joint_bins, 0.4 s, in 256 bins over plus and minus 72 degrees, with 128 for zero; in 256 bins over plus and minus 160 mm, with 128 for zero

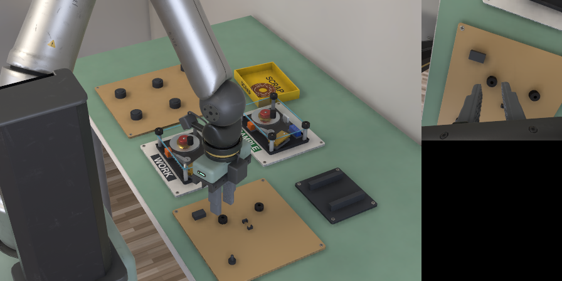R joints 54 33 -48 140 57 29 7, 1 -319 854, 1 1 -100, 38 -92 0, 27. Torso joints 528. Base. Camera -770 94 1657, 71 -36 -60, -46 -89 -2

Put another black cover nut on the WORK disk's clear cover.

132 129 132 128 131 125 119 62 128 128 128 128
